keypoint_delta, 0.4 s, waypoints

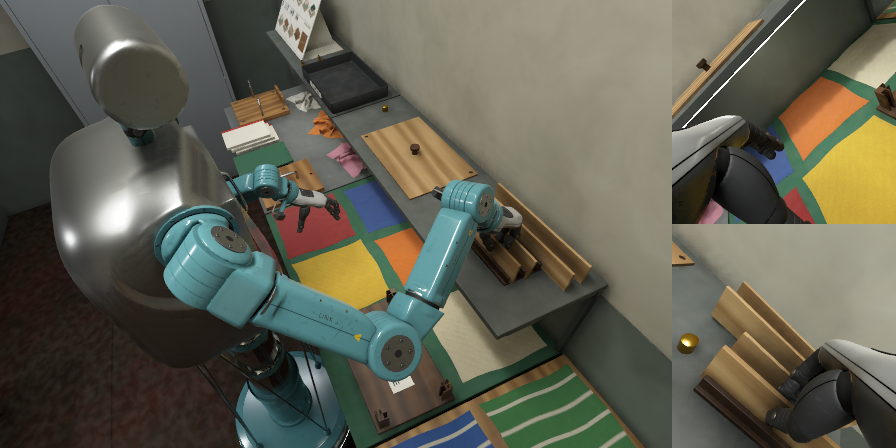R 260 692 541, 0 100 0, 93 0 37, 0, tips 15 38 124, 20 53 125, 4 54 125. L -155 840 790, 0 100 0, -94 0 -35, 96, tips 15 12 123, 21 -106 124, 4 -106 125. Base. Camera 1064, -9 73 68, 99 12 0

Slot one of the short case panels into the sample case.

R500480500496500499504500501t503526488i500481491m500493497 L501500499 B500500500
